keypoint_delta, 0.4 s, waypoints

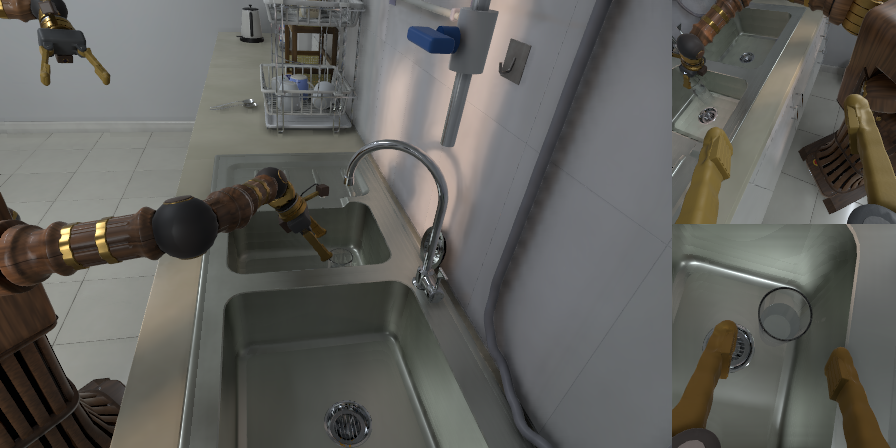R 5 603 784, 57 81 9, 17 -1 -99, 80. L -555 274 907, 50 53 -68, -76 -12 -64, 100. Camera 799, 4 57 82, 100 -7 0

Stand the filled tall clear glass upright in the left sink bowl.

R510510503495502500495504500 L500500500
